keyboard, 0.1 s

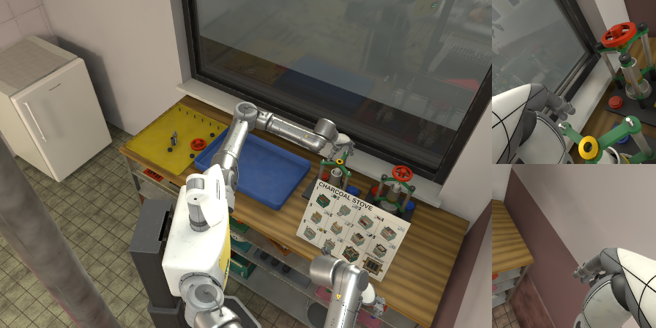R 311 1152 497, 0 100 0, 100 0 -9, 104, tips 9 -10 133, 25 112 135, 6 113 135, -11 113 131. L 425 1349 1277, 0 100 0, -90 0 -44, 103, tips 9 9 133, 25 -111 135, 7 -111 135, -11 -44 71. Base. Camera 2407, -1 74 67, 100 1 0

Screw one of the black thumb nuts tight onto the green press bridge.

L> a4 r4 w4 x18 thumb 1 -3 -1 index 0 4 0 middle 0 3 0
